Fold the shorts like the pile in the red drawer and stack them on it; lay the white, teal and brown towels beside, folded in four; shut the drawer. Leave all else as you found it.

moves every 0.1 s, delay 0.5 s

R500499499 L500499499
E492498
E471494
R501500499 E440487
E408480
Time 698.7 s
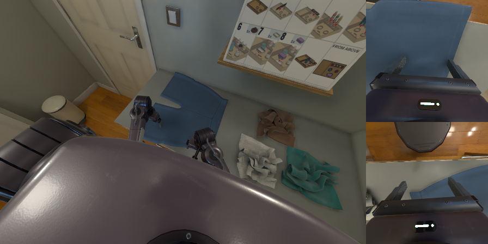C562 R521667294500600500407500538110e558621212 L450676343500600500407500538110e451621253 E523562

E381474
L501499499 E362470
E352468
E353468
E364471
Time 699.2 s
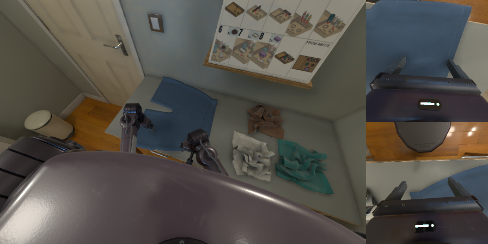C560 R511667296500600500403500523110e561621221 L433677333500600500403500523110e449621244 E513560

E386476
E416482
E451489
hold
hold
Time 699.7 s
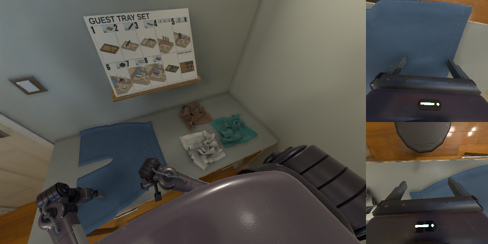C550 R465670284500600500414500449110e553624263 L383680257500600500414500449110e456624203 E470550

hold
hold
hold
hold
E501500
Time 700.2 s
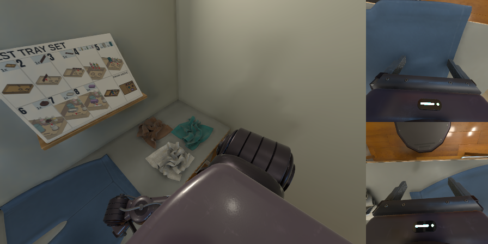C546 R449672266500600500438500422110e538626279 L382681212500600500438500422110e469626187 E449546

E510500
E529498
E553496
E579493
E603491
E625489
E643488
E658487
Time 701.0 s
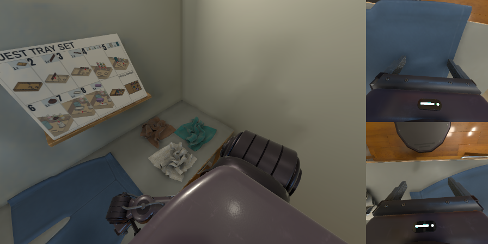C545 R451672270500600500433500426110e541626276 L381681220500600500433500426110e466626189 E453545

E667486
E672485
E673485
E669486
E659487
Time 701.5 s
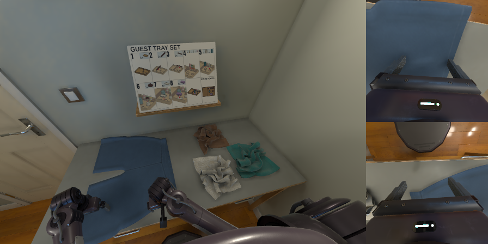C542 R485673290500600500402500480110e561627242 L398682292500600500402500480110e449627217 E489542

E645488
E628489
E606491
E582493
E555495
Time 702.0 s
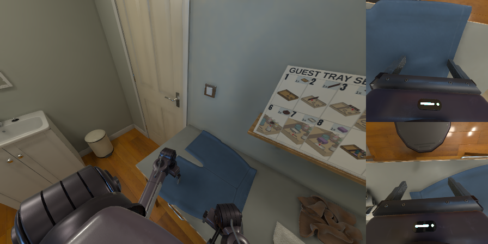C538 R541675277500600500427500568110e547629187 L492684347500600500427500568110e461629262 E543538

hold
hold
hold
hold
hold
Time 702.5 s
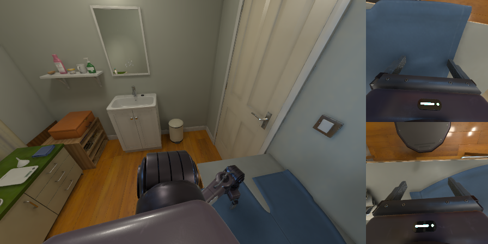C535 R562676243500600500481500598110e514630167 L564685329500600500481500598110e489630279 E579535

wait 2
E497500
E487500
E469500
E448500
E425500
E403500
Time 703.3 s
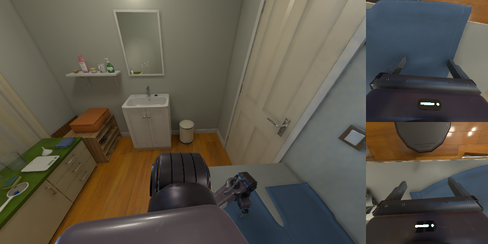C534 R563676238500600500487500599110e510630166 L570685324500600500487500599110e492630279 E583534

E383500
E365500
E350500
E338500
E329500
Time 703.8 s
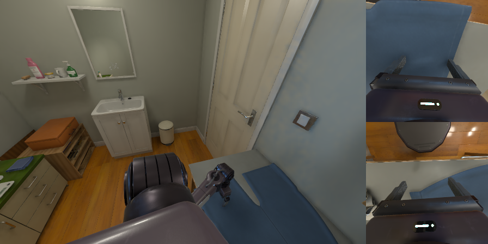C534 R558676254500600500463500593110e524630170 L544685339500600500463500593110e480630276 E569534

E323500
E320500
E320500
E324500
E332500
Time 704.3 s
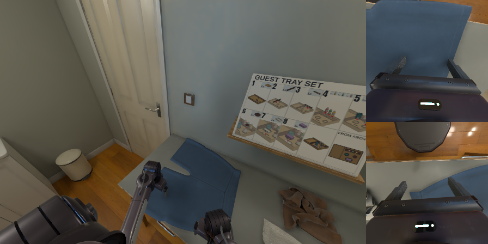C534 R522676287500600500408500539110e558630204 L452685337500600500408500539110e451630246 E523534

E343500
E357500
E374500
E393500
E414500
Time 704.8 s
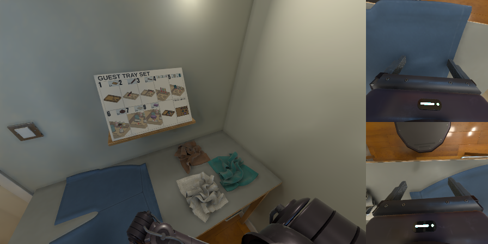C534 R462676278500600500417500445110e551630263 L382685247500600500417500445110e457630197 E467534

E436500
E460500
hold
hold
hold
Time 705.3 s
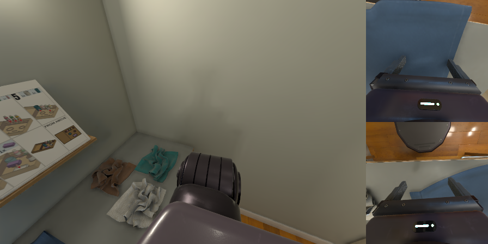C534 R438676240500600500475500403110e514630287 L399686163500600500475500403110e489630176 E425534

hold
hold
hold
hold
hold
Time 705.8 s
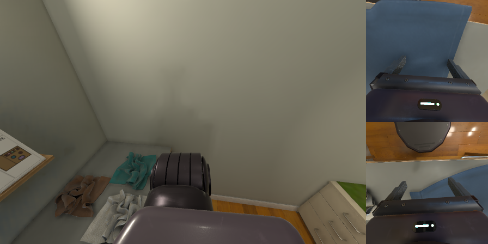C534 R437676228500600500493500400110e503630289 L413686145500600500493500400110e498630175 E414534

hold
Le501500495
hold
hold
L501483501e500500490
L502469501e500500486
L502477501
L501492501
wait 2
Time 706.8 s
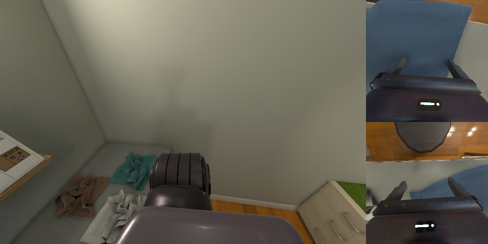C534 R437676228500600500493500400110e503630289 L413686145500600500493500400110e499630173 E414534

hold
hold
L502499501
L502498501
hold
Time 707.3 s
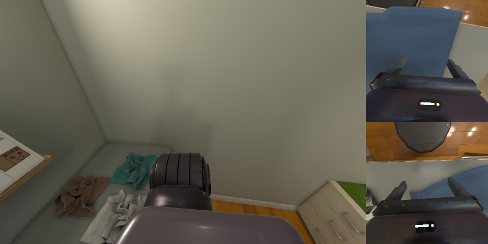C534 R437676228500600500493500400110e503630289 L413677145500600500493500400110e499630170 E414534

hold
hold
B498500500
B492500500
B483500500
B474500500
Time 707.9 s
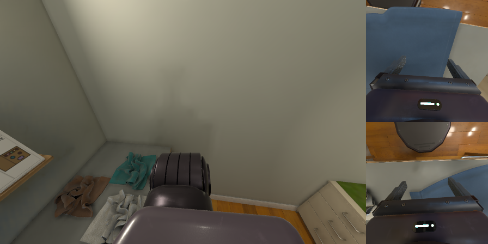C534 R437676228500600500493500400110e503630289 L413677145500600500493500400110e499630170 E414534

B466500500
B458500500
B451500500
B446500500
B442500500
B438500500
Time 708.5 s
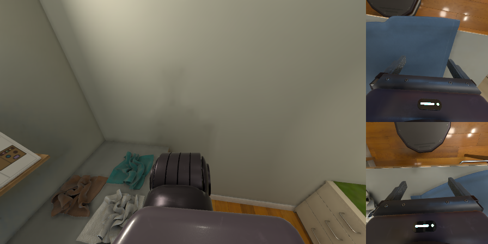C534 R438676228500600500493500400110e505630289 L414677145501600500493500400110e501630170 E414534

B435500500
B433500500
B433500500
B433500500
B435500500
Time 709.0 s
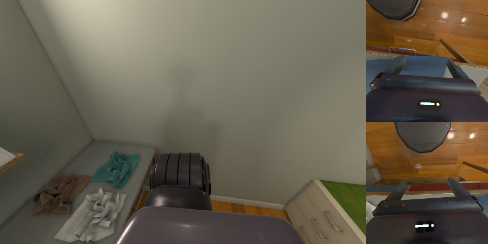C534 R437676228500600500493500400110e504630289 L414677145500600500493500400110e500630170 E414534

B438500500
B442500500
B447500500
B454500500
B460500500
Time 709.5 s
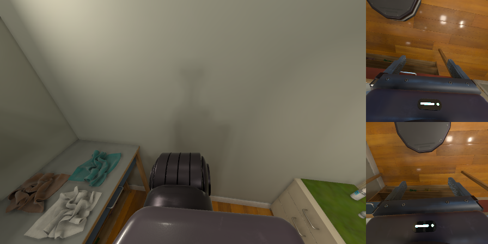C534 R437676228500600500493500400110e503630289 L413677145500600500493500400110e499630170 E414534

B468500500
B476500500
B485500500
B493500500
hold
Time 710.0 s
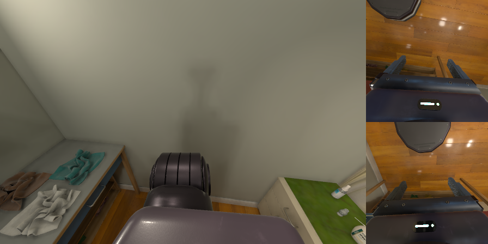C534 R436676228500600500493500400110e502630289 L412677145500600500493500400110e498630170 E414534

hold
hold
hold
hold
hold
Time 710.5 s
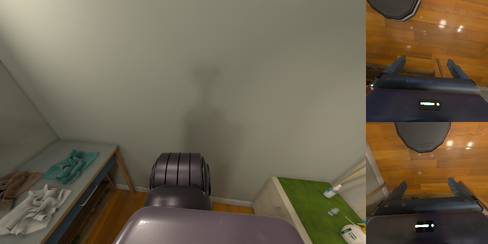C534 R436676228500600500493500400110e502630289 L412676145500600500493500400110e498630170 E414534

hold
hold
hold
E510501
E532504
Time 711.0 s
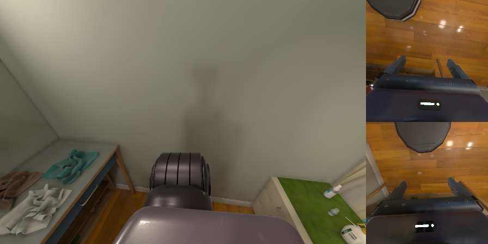C534 R437676228500600500493500400110e503630289 L413677145500600500493500400110e499630170 E414534

E562507
E593509
E619512
E640514
E652515
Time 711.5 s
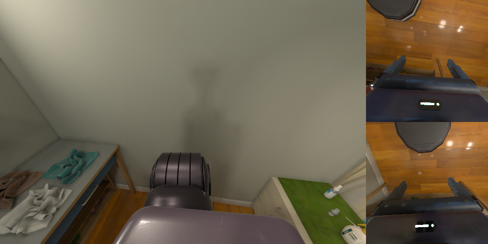C534 R437676229500600500492500400110e504630289 L412677146500600500492500400110e499630170 E415534

E656515
E650515
E636514
E614512
E586509
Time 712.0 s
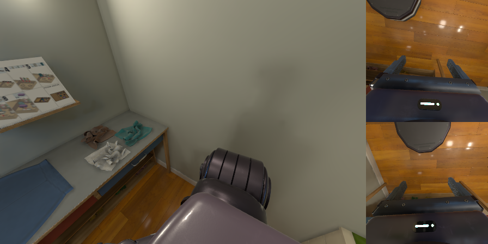C537 R446675260500600500445500417110e533629280 L384675200500600500445500417110e471629178 E444537

E553505
hold
hold
hold
hold
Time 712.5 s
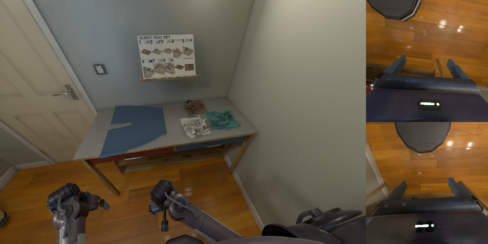C542 R485673290500600500402500481110e561627242 L399674292500600500402500481110e444627215 E489542

hold
hold
hold
R501502499 L501501499
R501507499e499507500 L501506499e500507501
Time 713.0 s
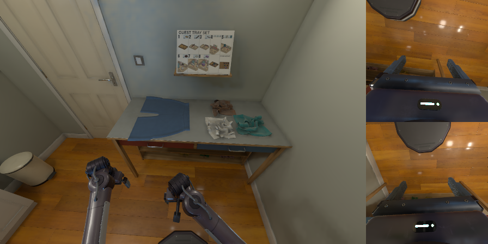C543 R497673292500600500400500500110e562627231 L413673310500600500400500500110e443627226 E500543

R501513499e499515500 L501513499e499515501
R501518499e499520501 L501518499e499520501
R500522499e500521500 L500522499e500521501
R500525499e499521500 L500525499e501521501
R501524499e499520500 L501523499e501520501
R501519499e499520500 L501518499e500520501
R501519499e499520500 L501519499e500520501
R501519499e499520500 L501519499e499520501
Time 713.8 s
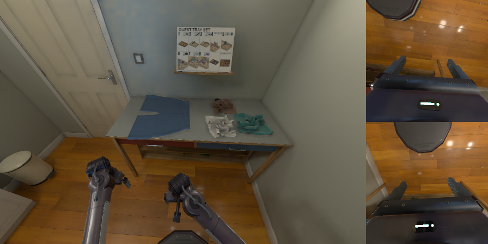C543 R497673292500600500400500500110e562627230 L413674310500600500400500499110e443627226 E500543

R501519499e499520500 L500518499e499520501
R500519499e499520501 L500518499e499520501
R500519499e499520501 L501519499e500520501
R501518500e499520501 L501519499e500520501
R501519500e499520500 L501519500e499520501
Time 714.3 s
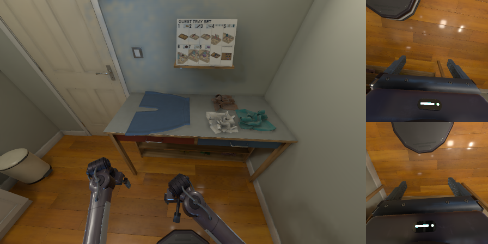C543 R497675292500600500400500500110e562627230 L413675310500600500400500500110e444627226 E500543

R501519499e499520500 L500519500e499520501
R501519499e500520500 L500518499e500520501
R501519499e500520501 L501518499e500520501
R500517499e499520501 L501516499e499520501
R500512499e499520501 L501512499e497520501
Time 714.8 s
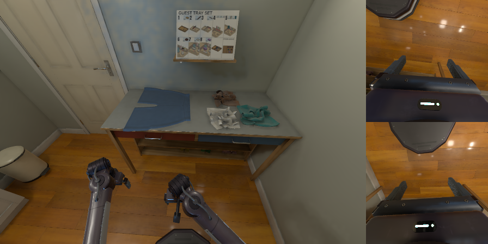C543 R497674292500600500400500499110e562627230 L413675310500600500400500500110e444627226 E500543

R501506500e499512501 L500507499e498512501
hold
L501499500
R500501499
hold
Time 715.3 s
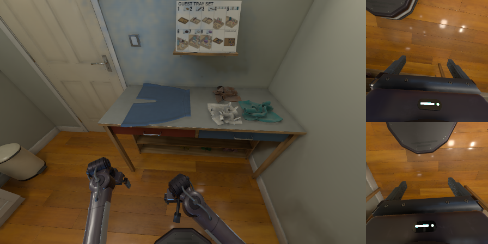C543 R497674292500600500400500499110e562627230 L413674310500600500400500500110e443627226 E500543

hold
R508499500501500500500 L503499508504505503497
R516499500502500500500 L506499517507510507494
R519500500502500500500 L507498520508511508500
R518499501502500500500 L506498520509511508500
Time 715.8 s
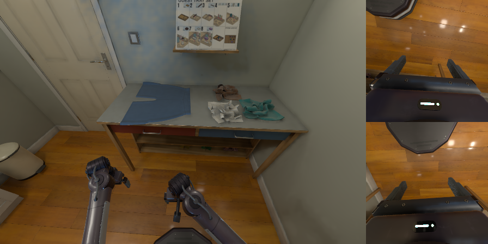C543 R497673292500600500400500499110e562627231 L413673310500600500400500499110e443627226 E500543

R517499501502500500500 L506498520509511508495
R517500501502500500500 L506498520509511508494
R518499501503500500500 L507497520509511508500
R518499500 L507497520509511508496
R517499501502500500500 L507497520509511508500
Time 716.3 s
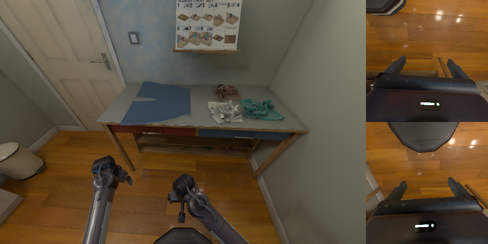C543 R502673293500600502400500500110e566626228 L414673316492599508401491511106e440626225 E500543

R517499501503500500500 L508498520509511508500
R518499501 L508498520509511507500
R518499501502500500500 L507497520509511507494
R517499501502500500500 L507496520509511508500
R517499500502500500500 L508496520509511508497
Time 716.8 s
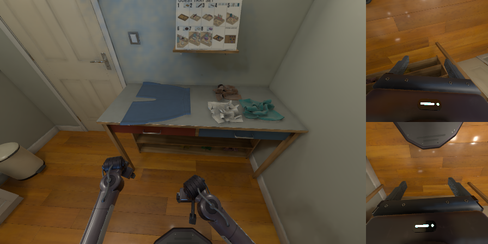C543 R511672294500600506400500500110e571625223 L417672328481594528408473529094e433625223 E500543

R517499501503500500500 L508497520509511508500
R518499501 L508497520508511508497
R518499501502500500500 L508496520508511508500
R517500500502500500500 L509496520509511508497
R517499500502500500500 L508496520509511507500
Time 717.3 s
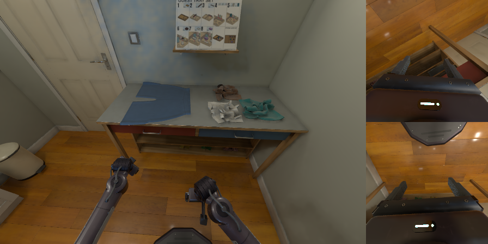C543 R521672295500600510400500500110e575623217 L421671340475584547421454541088e423623225 E500543

R517499501503500500500 L508496519509511507497
R517499501 L509496519509511508500
R517499501502500499500 L509496519508511508497
R517499501503500500500 L509496520508511508500
R518499501503500500500 L510496519509511508497
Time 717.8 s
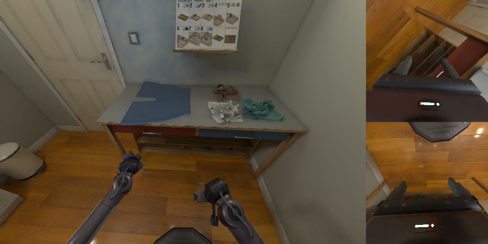C543 R531671295500599514400500499110e577620210 L426669352475571566440435547079e415621230 E500543

R517499500 L509496518509511508500
R517499501502500500500 L509496519509511508497
R517499501503501500500 L510496519509511507500
R517499501 L510496518508511507497
R517499501502500500500 L509496518508511508500
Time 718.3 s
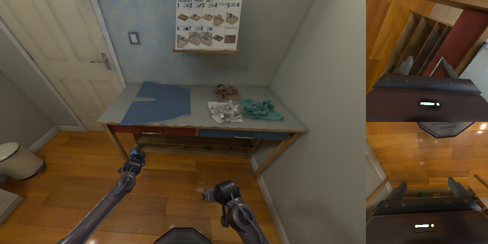C543 R540671296499598519400500499110e574618202 L430668363481556581461420546073e411619236 E500543

R517499500502500500500 L510496518509511508496
R518499501502500500500 L510496518509511508500
R516499501502500500500 L510496517508510507500
R510499500 L506497510505506504500
R504499499501500499500
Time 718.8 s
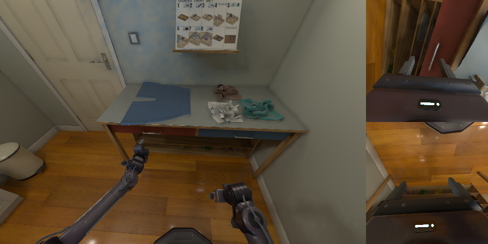C543 R550671297500597522400500500110e566616196 L436666374492539592483409538064e411618243 E500543

hold
hold
hold
hold
hold
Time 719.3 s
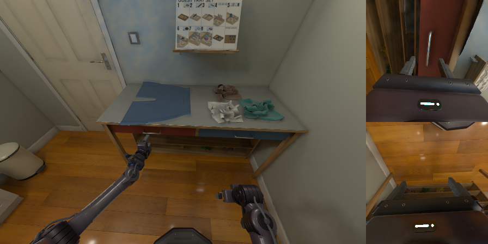C543 R558670298499597525400499500110e553615193 L440664383505525597501403525060e412617251 E500543

L500499500
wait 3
L500502513500501501492
L501505528500501501484
L502506533
L501506530499500500500
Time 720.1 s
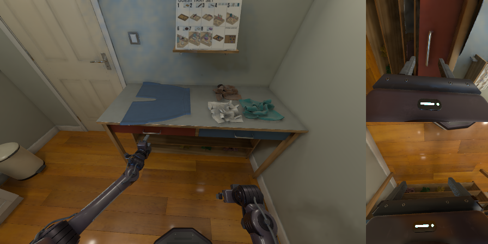C543 R558670298500597526400500500110e555615193 L440664383505525597501403525060e412617251 E500543

L501503521
L501501511
L501500507
L501500508
L500501509
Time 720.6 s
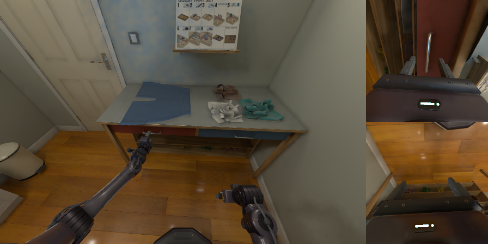C543 R558670298500597526400500500110e555615193 L440667395506526597502403525059e417616260 E500543

L500500508
L501499504
hold
hold
L500499499500500500460
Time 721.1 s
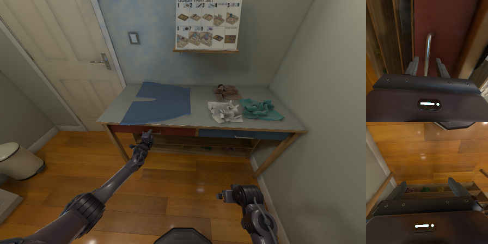C543 R558670298500597526400500500110e555615193 L440668402506526596502404526044e423614269 E500543

L500499499500500500460
L500499499500500500460
hold
L500499499500500500467
L500499499
hold
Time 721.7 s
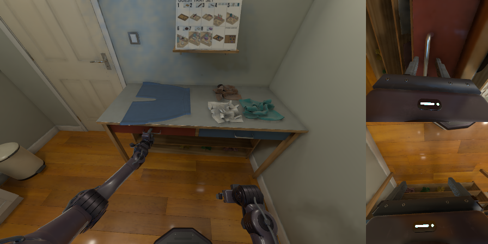C543 R558670298500597526400500500110e555615193 L441668404506526596502404526044e425613272 E500543

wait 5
L500497498
L500497495
L500497492
L500497489
L500497484
L499497477
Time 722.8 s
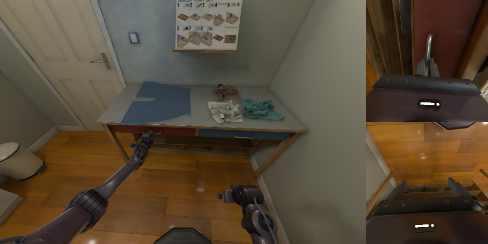C543 R558670298500597526400500500110e555615193 L441669404506527596502404527010e425613271 E500543

L499497473
L499497473
L499497474
L499497474
L499498474
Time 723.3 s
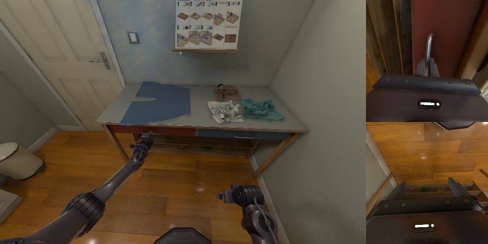C543 R558670297500597526400500500110e555615191 L440669401505527596501404527010e423614267 E500543

L499498473
L499498473
L499498473
L499498473
L499498474
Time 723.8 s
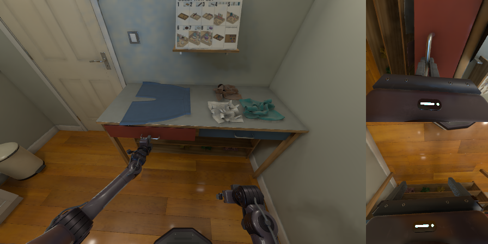C543 R558670297500597526400500500110e555615191 L440669390505527596501404527010e417617257 E500543

L499498474
L499498473
L499498473
L499498473
L499498473
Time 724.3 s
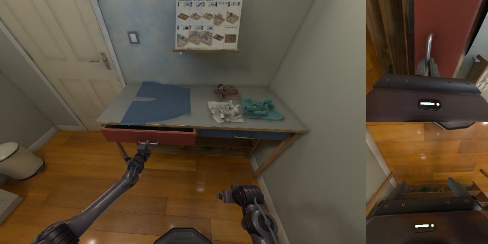C543 R558670297500597526400500500110e555615192 L439669379505527596501404527010e411617248 E500543

L499498473
L499498473
L499498473
L499498473
L499498473
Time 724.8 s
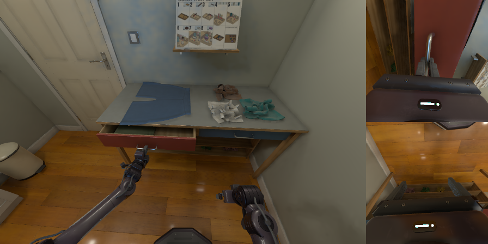C543 R558670297500597526400500500110e555615192 L439669368505527596501404527010e407616239 E500543

L499498473
L499498473
L499498473
L500499472
L500499472
